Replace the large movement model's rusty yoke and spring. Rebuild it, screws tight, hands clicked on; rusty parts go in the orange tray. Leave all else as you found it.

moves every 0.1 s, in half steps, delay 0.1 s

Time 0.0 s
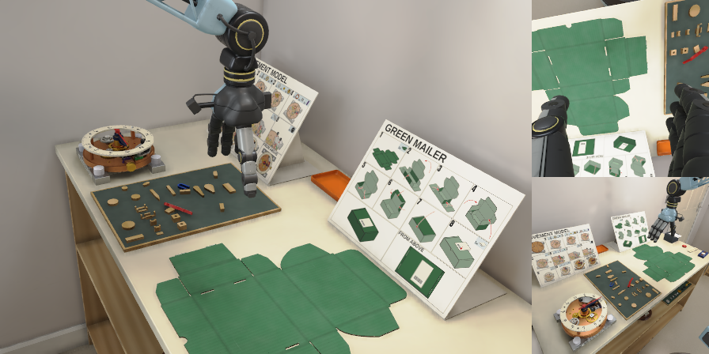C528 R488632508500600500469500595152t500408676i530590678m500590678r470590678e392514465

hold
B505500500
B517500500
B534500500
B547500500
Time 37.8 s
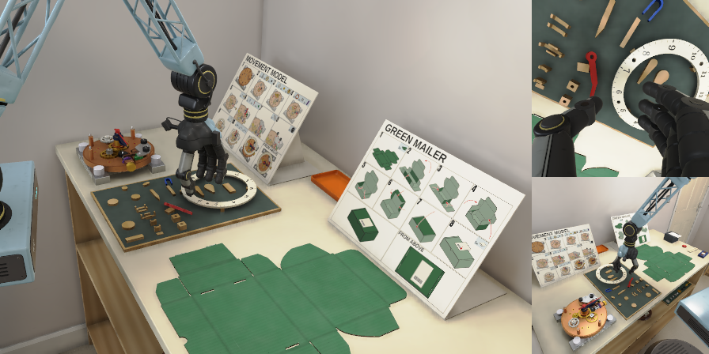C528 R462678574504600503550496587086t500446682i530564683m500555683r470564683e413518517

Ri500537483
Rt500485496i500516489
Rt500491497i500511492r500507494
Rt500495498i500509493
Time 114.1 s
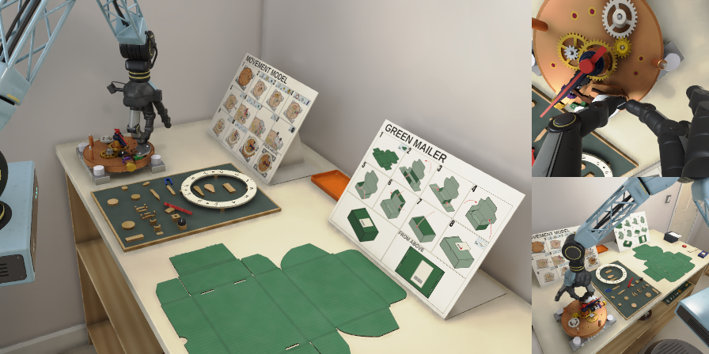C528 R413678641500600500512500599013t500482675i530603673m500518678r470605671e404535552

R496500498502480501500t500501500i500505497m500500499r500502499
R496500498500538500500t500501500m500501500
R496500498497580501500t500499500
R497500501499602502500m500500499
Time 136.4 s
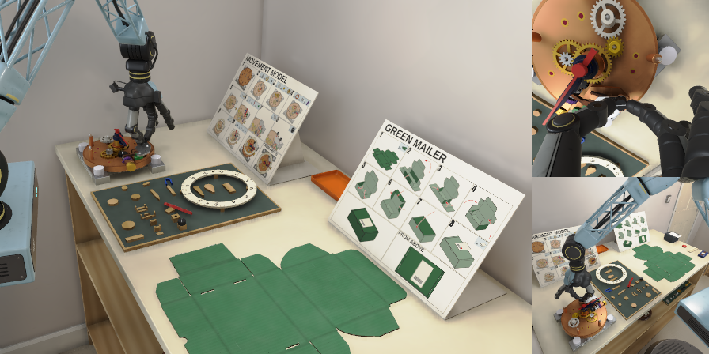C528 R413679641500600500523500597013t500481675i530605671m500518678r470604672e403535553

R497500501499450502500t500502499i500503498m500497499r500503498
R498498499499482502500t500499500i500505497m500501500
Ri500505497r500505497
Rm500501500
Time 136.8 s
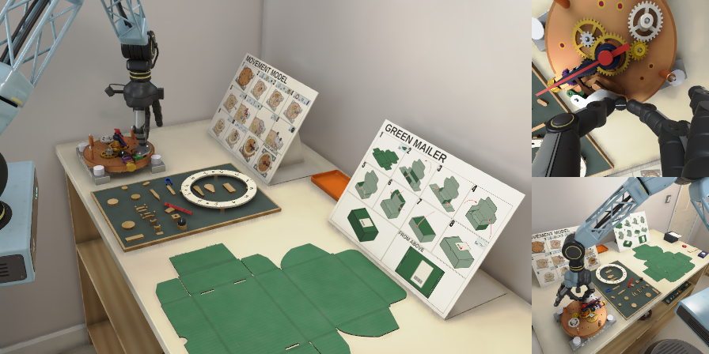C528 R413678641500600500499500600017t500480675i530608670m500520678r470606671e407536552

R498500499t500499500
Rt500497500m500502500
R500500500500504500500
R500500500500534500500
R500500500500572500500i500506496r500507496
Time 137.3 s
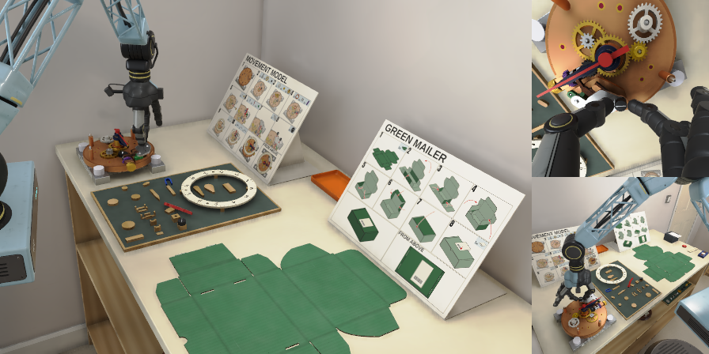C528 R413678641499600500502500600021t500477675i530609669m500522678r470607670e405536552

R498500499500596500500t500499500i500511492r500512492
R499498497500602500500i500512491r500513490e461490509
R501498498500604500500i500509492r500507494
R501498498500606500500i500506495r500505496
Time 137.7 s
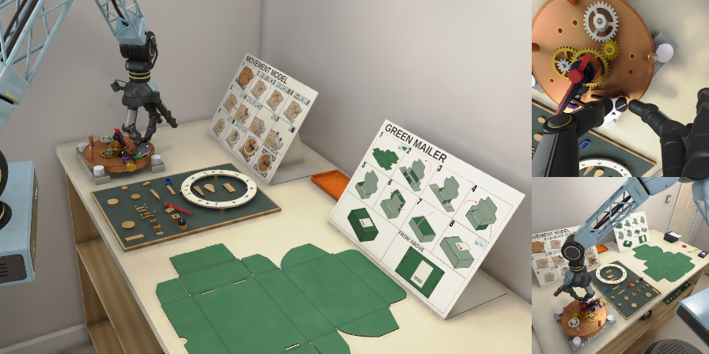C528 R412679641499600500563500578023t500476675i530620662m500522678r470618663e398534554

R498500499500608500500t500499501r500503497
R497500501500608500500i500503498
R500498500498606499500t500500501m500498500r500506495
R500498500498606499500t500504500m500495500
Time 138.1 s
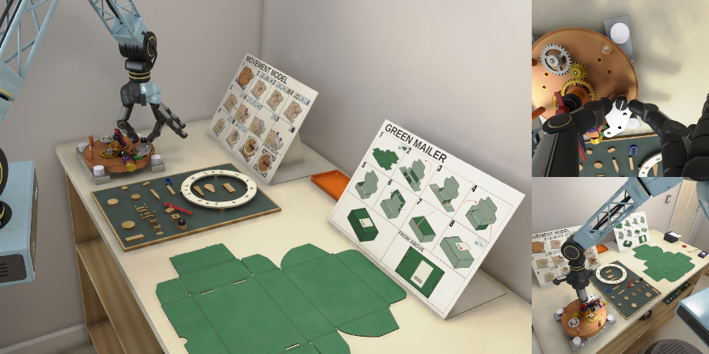C528 R412679641499600500599501513024t500475676i530624658m500522678r470617664e388533557

R500498500500606500500t500506500m500495500
R499500502501582498500t500506500m500498500
R500502500500540500500t500506499m500500499
R498504499500486500500t500504498m500492497r500501499
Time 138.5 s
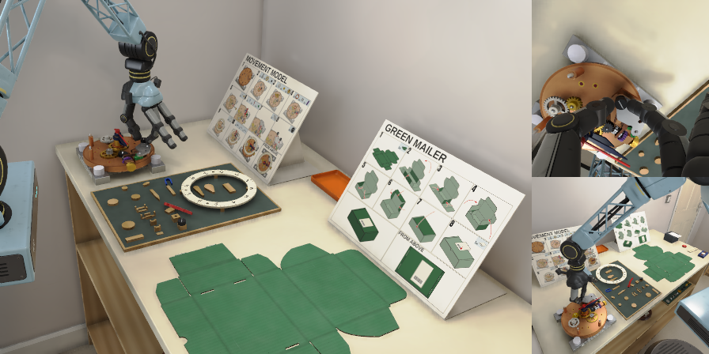C528 R412678641500600500587501451017t500480676i530623659m500520679r470623658e381533559

R501502498500440500500t500509496i500498501m500480492r500498502
R501500498501414498500t500515493i500494505m500471487r500494505
R501500498500404500500t500516493i500491507m500471487r500491507
R501500498500404500500t500516493i500493505r500490507
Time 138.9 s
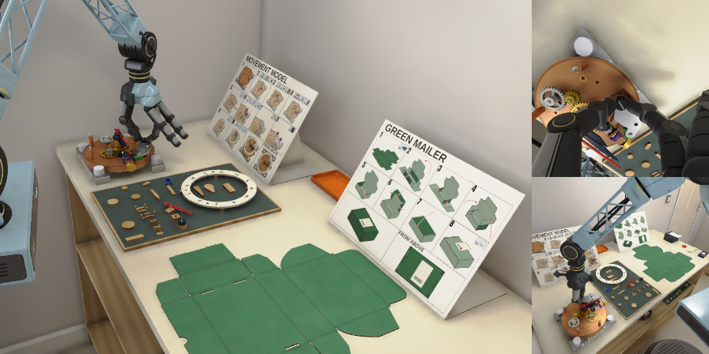C528 R412679641500600500600500490013t500482675i530617664m500519678r470619662e387533557

R500500500500404500500i500495504r500493505
R500500500500406500500i500498501
R500500500500406500500i500501499m500473488r500503498
R500500500500430500500t500507497i500501500m500487495r500502499
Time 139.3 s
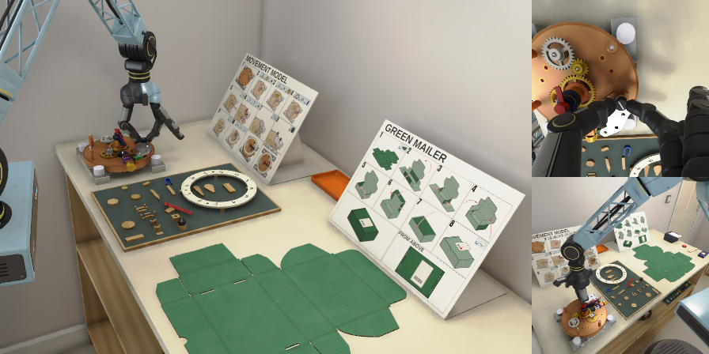C528 R412679641500600500584500554013t500482675i530608670m500518678r470606671e395534555

R500498500502464501500t500499500i500498502m500499500
Ri500498502m500501500
R498496499i500499501
R498498499500526500500t500499500m500501500
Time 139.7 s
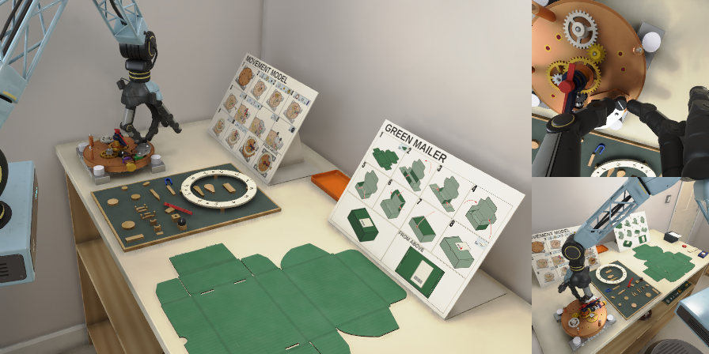C528 R413678641500600501568500573017t500480676i530608671m500520678r470608670e397534554

R498498499500560500500
R498500499499586502500t500497500m500502500
R500498500499594502500m500502499
R503498499498574499500m500502499
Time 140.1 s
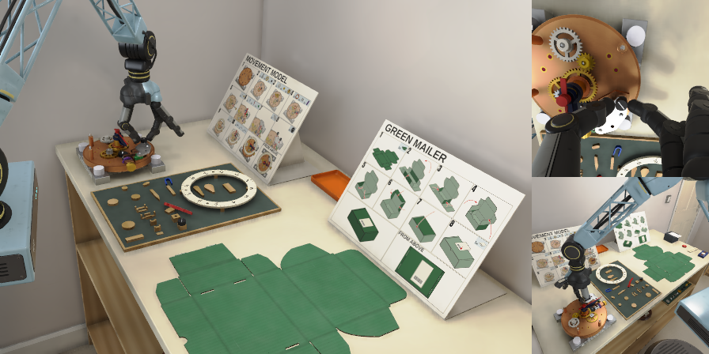C528 R412678641499600500595501530021t500478676i530608670m500522678r470608670e391533556

R500498500i500504497m500500499r500504497
R500500500500510500500t500499500i500510493r500510493
Rt500498500i500513490m500500501
Rr500510492
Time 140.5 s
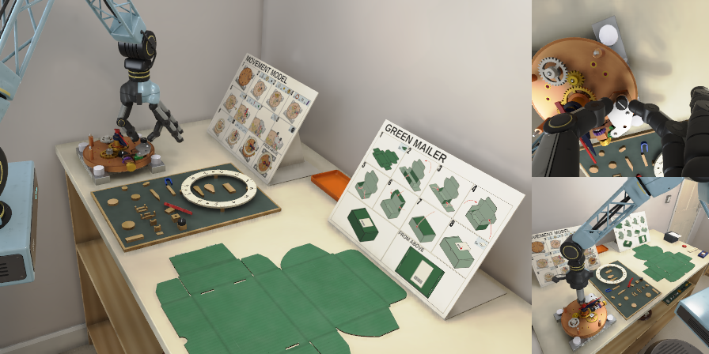C528 R412678641499600500599501514022t500477676i530613666m500523677r470613666e389533557

R498500499501498498500t500499500i500509492r500510492
R500504500501498492500m500499500
R503506499500500489500
R500506500501500492500
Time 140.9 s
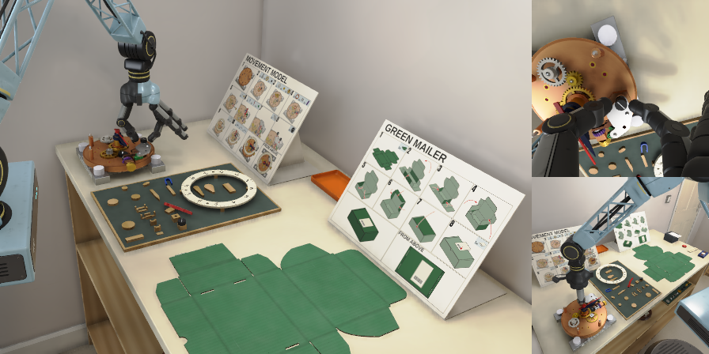C528 R412679641502600501599498514024t500476676i530624658m500523678r470623658e386533557

Rr500502498
hold
Rt500502500m500498500r500502498
Rt500505500m500495500
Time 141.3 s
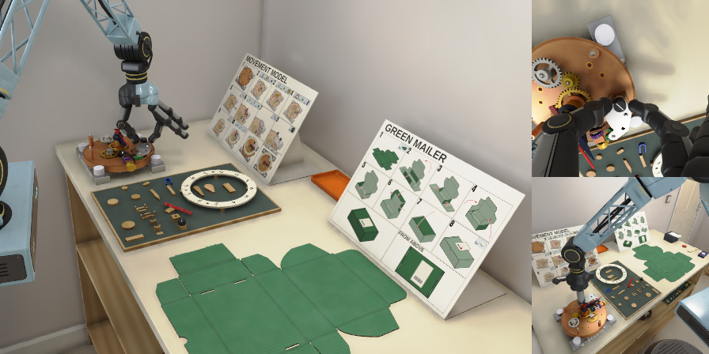C528 R412679641505600501599495514023t500476676i530625657m500522678r470623659e385533557

Rm500495500r500502498
Rt500504500m500495500
Rt500501500m500498499
Rt500506498i500496503m500489496r500500499
Rt500512495i500493506m500481491r500497503
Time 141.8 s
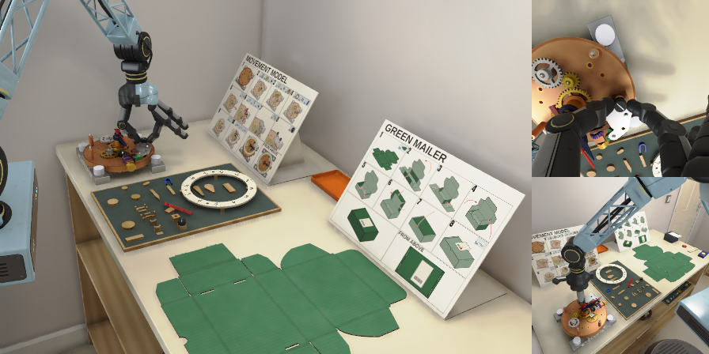C528 R412679641505600501599495514017t500479676i530625657m500519679r470622660e385533557

Rt500515494i500493506m500477490r500493505
Ri500492506r500493506
Rt500515494i500492506m500478490r500492506
Ri500492506r500492505
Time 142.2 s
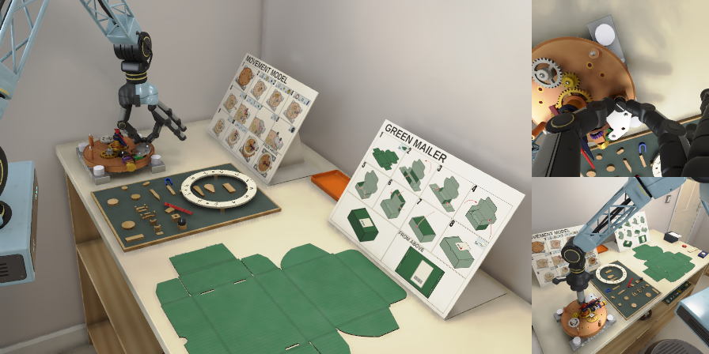C528 R412679641505600501599495514014t500480675i530616664m500517677r470614666e385533557

Ri500492505r500493505
Ri500492505r500495503
Ri500492505r500494503
Ri500492505r500497501
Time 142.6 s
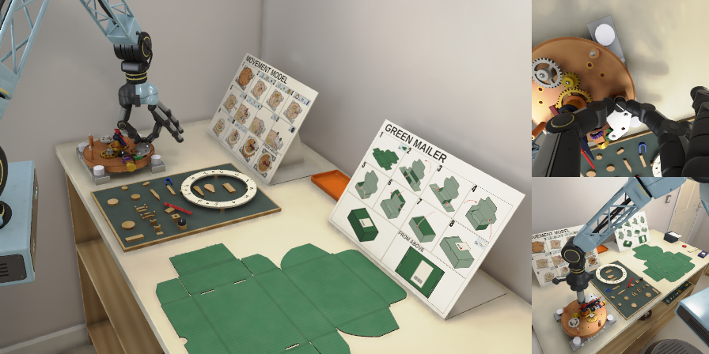C528 R412679641505600501599495514014t500480675i530607670m500517677r470606671e385533557

Ri500492504r500496502
Ri500494503r500495503
hold
R500498500i500496502m500478491
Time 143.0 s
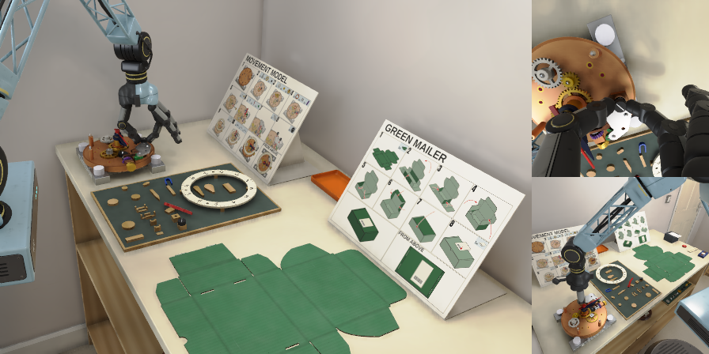C528 R412679641505600501599495514014t500480675i530598675m500517677r470601674e385533557

R500496500
R501494498
R501494498
R501492498
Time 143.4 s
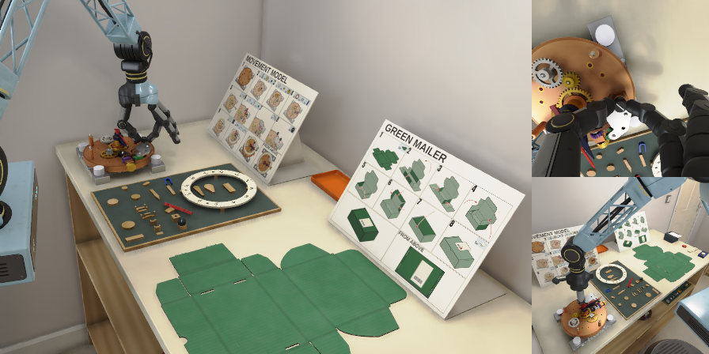C528 R413679641505600501599495514014t500480675i530595676m500517678r470598675e385532557

R500488500
R500484500
R500482500
R500486500
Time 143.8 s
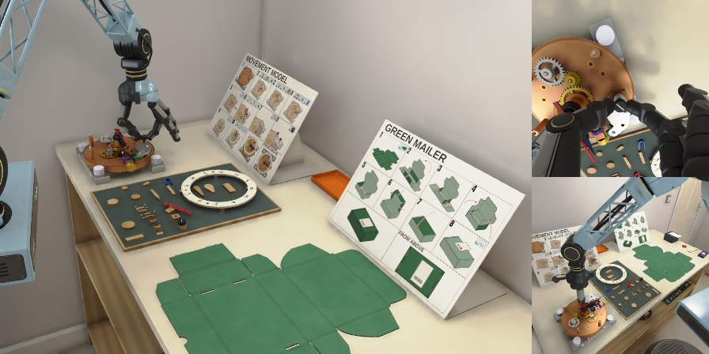C528 R413676641505600501599495514014t500480675i530595676m500517678r470598675e385531556

R500492500
hold
hold
R509492480
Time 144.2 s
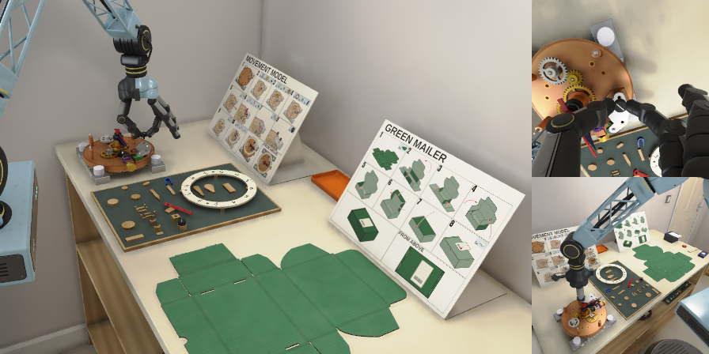C528 R413675641505600501599495514014t500480675i530595676m500517678r470598675e385531555

R517486457t500513495m500480492
R530486426t500512495m500481492
R539492406500498500500m500481493
R545498393t500512496m500482493
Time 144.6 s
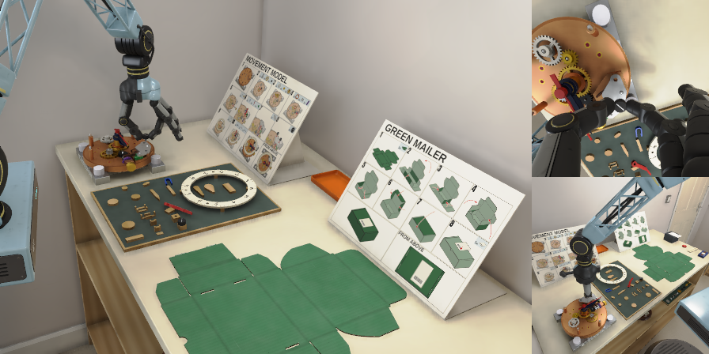C528 R418673629505600501599495515014t500480675i530595676m500518678r470598675e387525547

R546498391t500511496
R544498390
R546500391499498502500m500482493
R546500391
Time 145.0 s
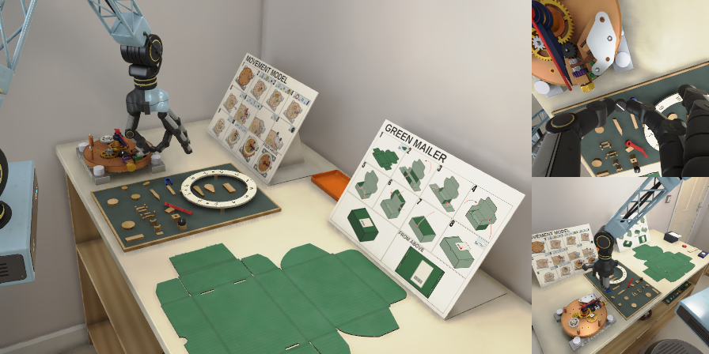C528 R427673607504600502599495516014t500480675i530595676m500518678r470598675e390518535

R546500391
R544498390
R544498390
R546500391
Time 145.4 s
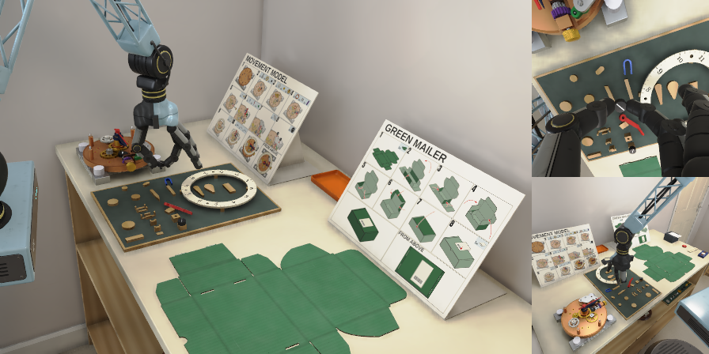C528 R437673582504600502599496516014t500480675i530595676m500518678r470598675e394513523

R546500391500498500500
R545500393
R542504394
R535524415
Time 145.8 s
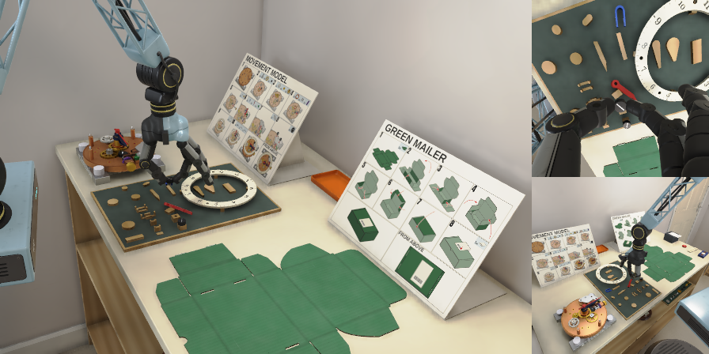C528 R445673563504600503598496517014t500480675i530595676m500518678r470598675e397510512

R526544441
R513554471
R505546489
R499528497
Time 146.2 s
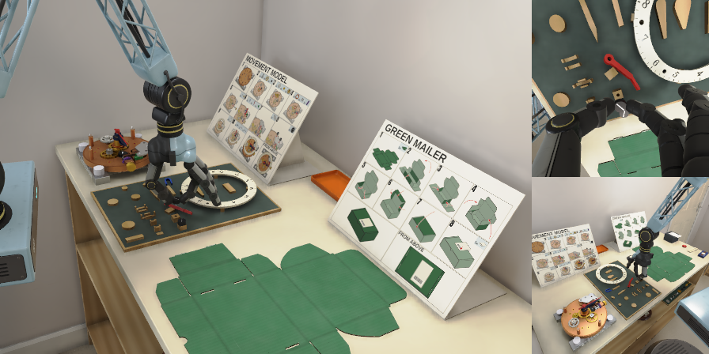C528 R449682555504600502598496517014t500480675i530595676m500518678r470598675e404513514

hold
hold
hold
R498508499
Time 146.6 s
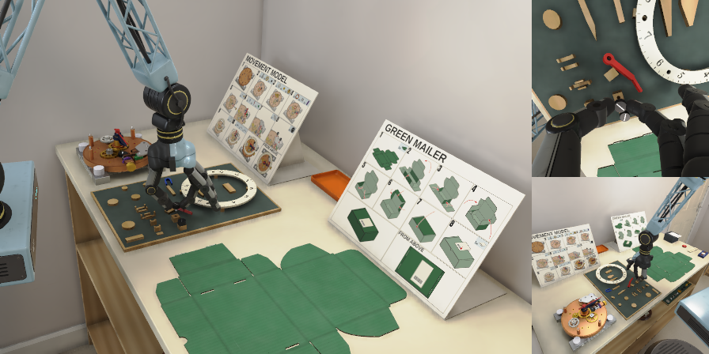C528 R449684555504600502598496517014t500480675i530595676m500518678r470598675e404514515

R498514499
R499518497
R501514498501500498500
R499510497
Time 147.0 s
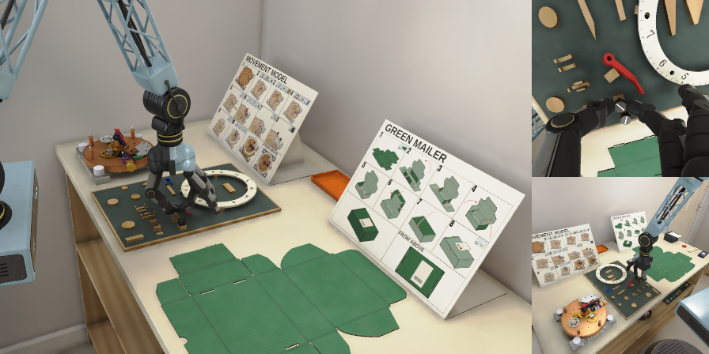C528 R449687555504600502598495517014t500480675i530595676m500518678r470598675e406515517

hold
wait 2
R499502502
R499506502
R500508500
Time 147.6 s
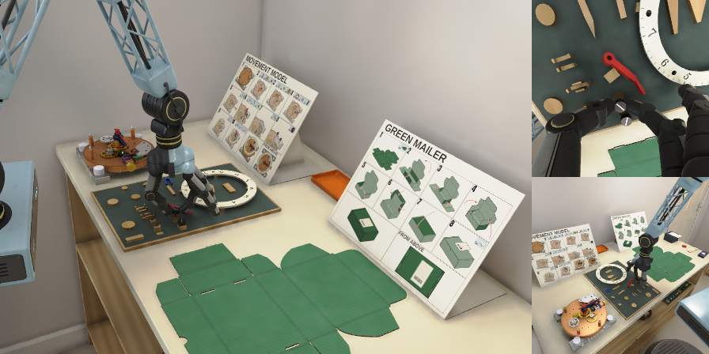C528 R449688555505600502598495517014t500480675i530595676m500518678r470598675e407515518

R500508500
hold
hold
hold
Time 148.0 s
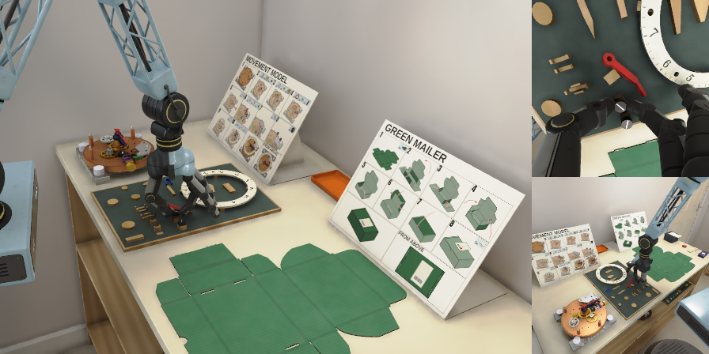C528 R449689555505600502598495517014t500480675i530595676m500518678r470598675e407516519

R501502498
R501506498
R500510500
R500508500
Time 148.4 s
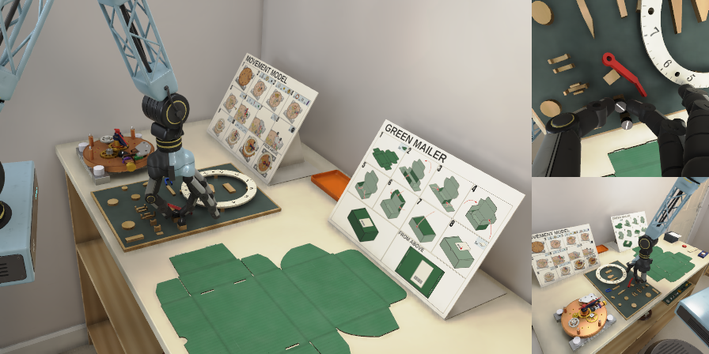C528 R449690555505600502598495517014t500480675i530595676m500518678r470598675e408517519

R500506500
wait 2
Rt500508497m500487495
Rt500503499m500496499
Rt500499500m500501500
hold
Rt500499500
Rt500499500m500501500
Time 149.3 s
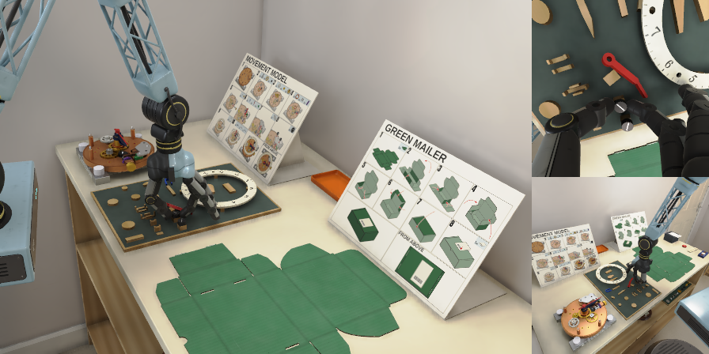C528 R449691555505600502598495517017t500479675i530595676m500520678r470598675e408517520

R500500500t500497500m500502500
Rt500497500m500503500
Rm500502500
Rt500499500m500501500
hold
Rt500501500
R500498500
R500484500
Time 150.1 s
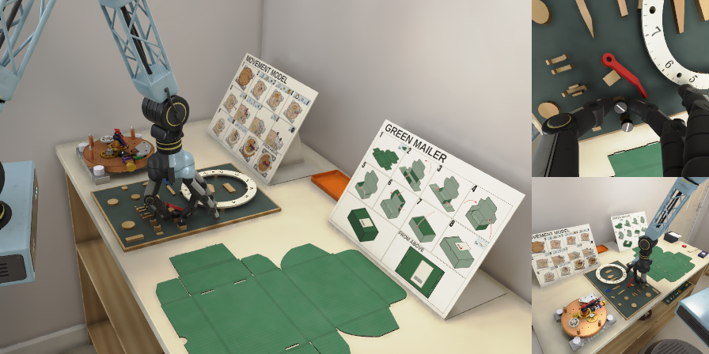C528 R449691555505600502598495517023t500476675i530595676m500522678r470598675e408517520

R500472500
R500476500t500499500i500512493r500511494
Ri500519490m500501500r500518488
Ri500520488r500519488
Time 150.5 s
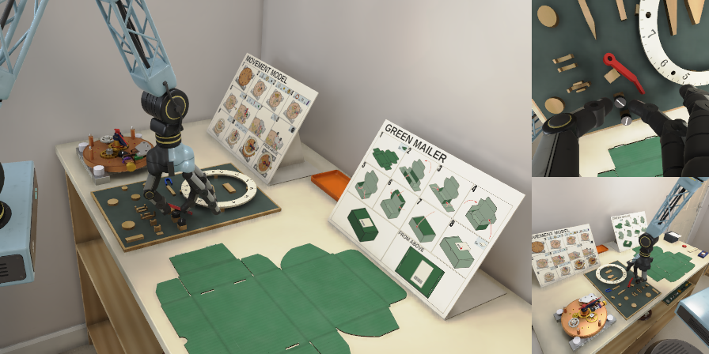C528 R449687555505600503598495517023t500476675i530604672m500522678r470606671e406515517

R500500500i500517488r500515489
Rt500499500i500511491r500511491
R501490498i500512490
R500474500r500504496
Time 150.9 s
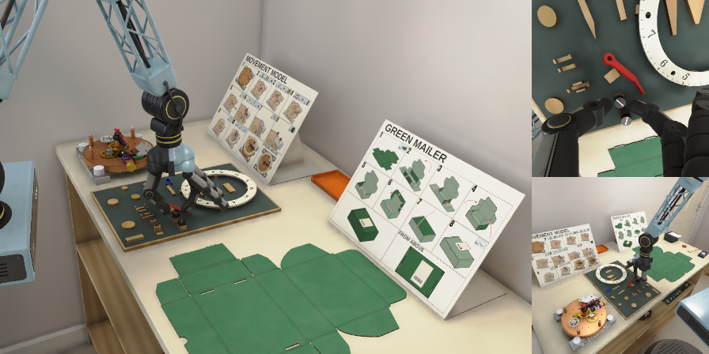C528 R449686555505600502598495517024t500475675i530620661m500523678r470622659e405515517

R500468500i500505496
hold
hold
hold
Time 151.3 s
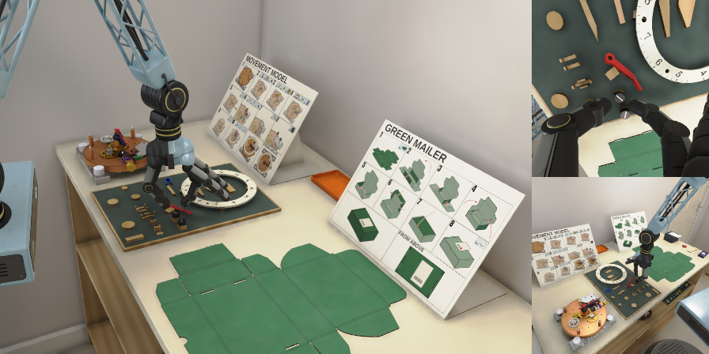C528 R449682555505600502598495517025t500475675i530624657m500523678r470624657e403513514

hold
Rt500499501
Rt500490504i500496504m500510503r500496504
Rt500468507i500485511m500531506r500485511
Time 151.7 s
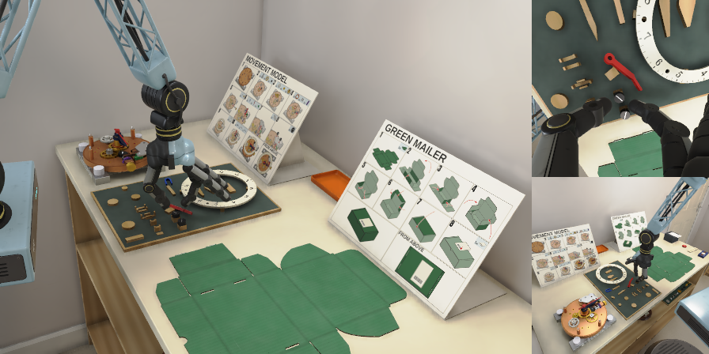C528 R449682555505600502598495517028t500473676i530624658m500524679r470624657e403513514

Rt500447504i500476517m500547504r500473518
Rt500442497i500474516m500555498r500471517
Ri500478511m500541494r500479511
Rm500524494
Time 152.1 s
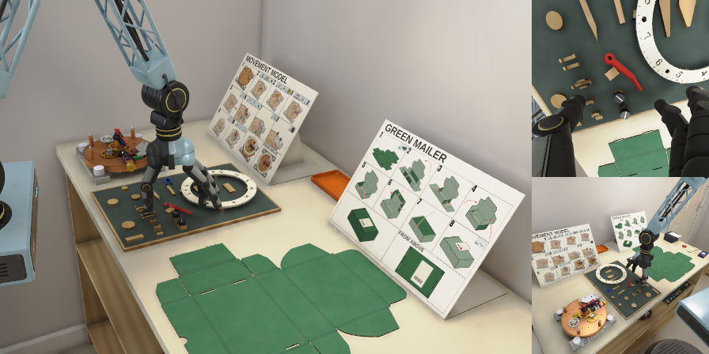C528 R449682555505600502598495517140t500418680i530597676m500581681r470595676e403513514

Rt500489496
hold
R500496500t500499499i500497501m500499500r500497501
R499482502502498501500t500503499i500494500m500495500r500494500
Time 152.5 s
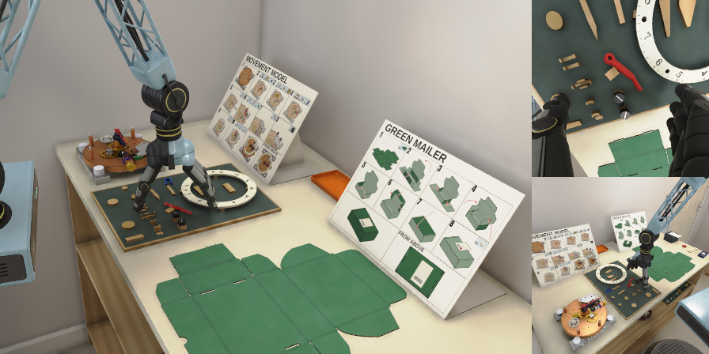C528 R449682555505600502598495517152t500408676i530590678m500590678r470591678e403513514

R497468507502496501500t500508500i500491500m500492500r500491500
R489466526500486500500t500510500i500490500m500490500r500490500
R478474549500474500500t500511500i500490500m500490500r500490500
R469486570499466502500t500509500i500489500m500489500r500489500
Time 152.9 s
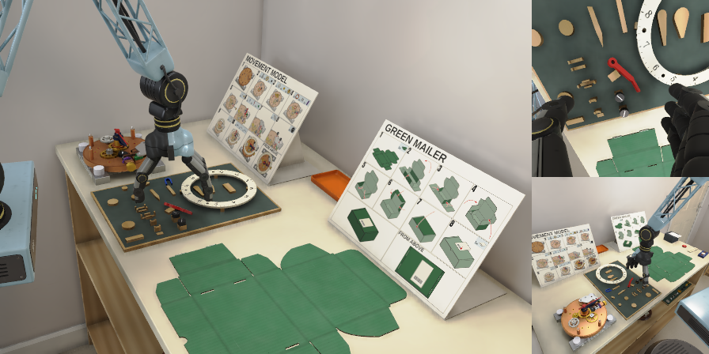C528 R446676560504600503596495527136t500419676i530578678m500578679r470579678e399510512

R468494578499462502500t500507500i500489500m500489500r500489500
R465500581497460501500t500506500i500489500m500489500r500489500
R466502583500458500500t500506500i500489500m500489500r500489500
R464500582500458500500t500507499i500495500m500496500r500496500
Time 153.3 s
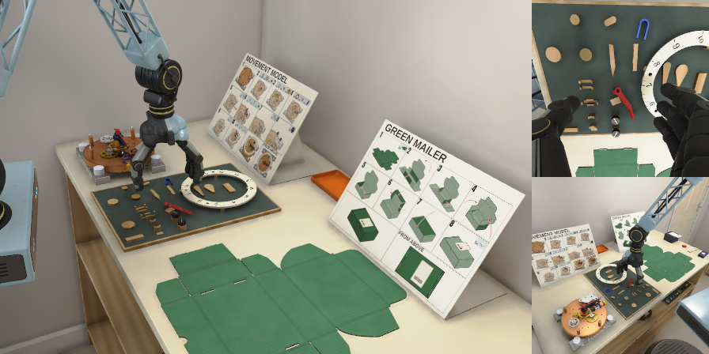C528 R438676578503600503583496555113t500428677i530563678m500563678r470564678e399513518

R467500581500458500500t500508499i500495500m500496500r500496500
R464500582499460502500t500509499i500497500m500497500r500496500
R464500582499460502500t500498500i500499500m500499500r500499500
R465500581499460502500t500502501i500496500m500496500r500496500
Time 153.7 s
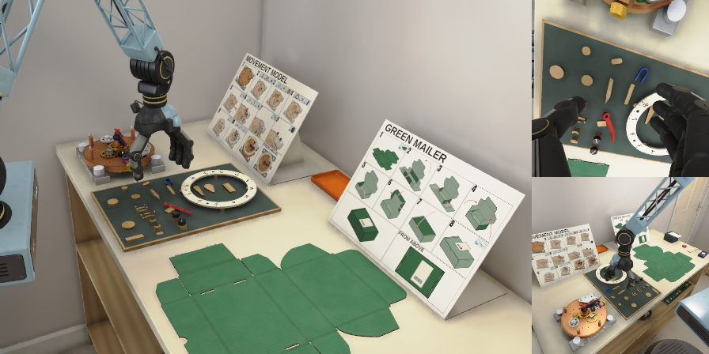C528 R432675593501600502567497574104t500434676i530561678m500561678r470561678e401516525

R464500582500458500500t500501500i500499500m500498500r500499500
R464500582500458500500t500506500
R467500581502458501500i500498500r500499500
R465500581502460501500t500509500i500496500m500496500r500496500
